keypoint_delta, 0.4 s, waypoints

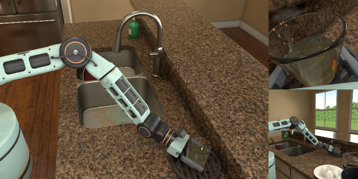R 256 718 539, 84 26 -48, -50 0 -87, 74. Camera 764, 1 60 80, 100 -1 0

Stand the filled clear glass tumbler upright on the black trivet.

R499500499504501506497501495
